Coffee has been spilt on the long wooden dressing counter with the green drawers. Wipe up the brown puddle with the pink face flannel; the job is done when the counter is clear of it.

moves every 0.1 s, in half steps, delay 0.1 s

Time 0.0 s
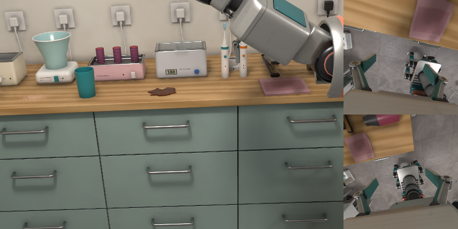C525 R656591611500600500600500496144e737546598 L565624610500600500600500496144e518547541

hold
L504504506502500501500
L509512518503502504482
L524518541507504508500
L539522569513508514477
L556524592518510514500
L571528606521514511478
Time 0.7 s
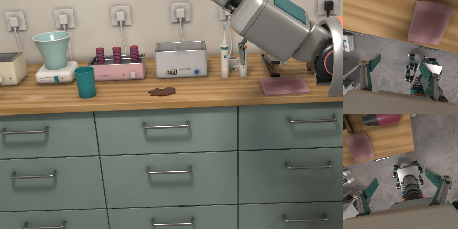C525 R656591611500600500600500496144e737546598 L568626615496600503600504495113e521544547

L580538611521514504500e560486605
L583552610517516498478e552508608
L581568600514514491500e538532605
L573582589508514488492e521560603
L564586573505512487500e510570590
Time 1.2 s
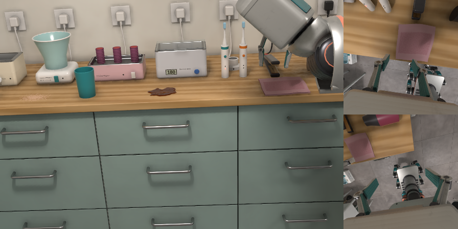C525 R656591611500600500600500496144e737546598 L582634636493599514599509487073e533541568

L550584560503510486500
L538572544502508487500
L527554530501506489500
L516536517
hold
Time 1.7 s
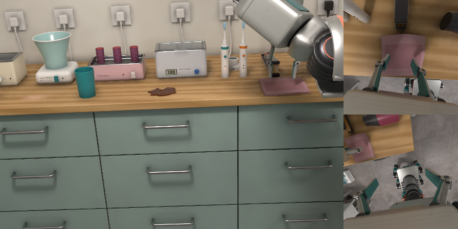C525 R656591611500600500600500496144e737546598 L591649647501599515598502481070e535552583

L503508504
hold
hold
hold
hold
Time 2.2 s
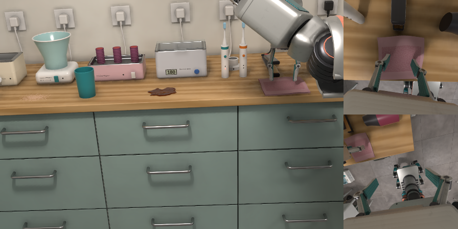C525 R656591611500600500600500496144e737546598 L592651649503599515598500480070e535553584

L500504500
L500508500
L500512500
L500514500
L500516500
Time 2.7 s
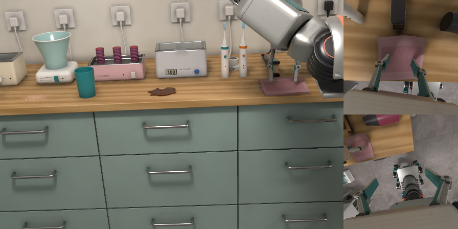C525 R656591611500600500600500496144e737546598 L592652649503599515598500480070e535554584

L500516500
L500516500
L500516500
L500516500
L500516500
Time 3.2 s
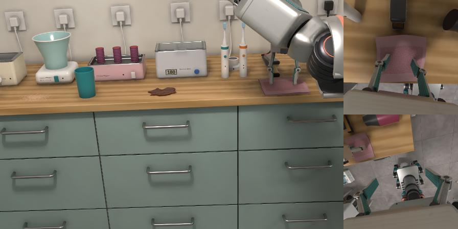C525 R656591611500600500600500496144e737546598 L592655649503599515598500480070e536555585

L500516500
L500518500
L500500500
hold
hold
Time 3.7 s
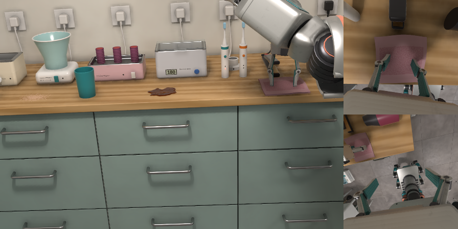C525 R656591611500600500600500496144e737546598 L592656649503599516598500480070e536555586

hold
hold
hold
L500504500500500500490
L500506500500500500490
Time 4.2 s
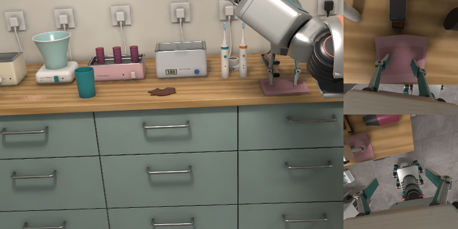C525 R656591611500600500600500496144e737546598 L592656649503599515598500480070e536555586

L500506500500500500490
hold
L497506501500500500490
L497506501500500500490
L497506501500500500490
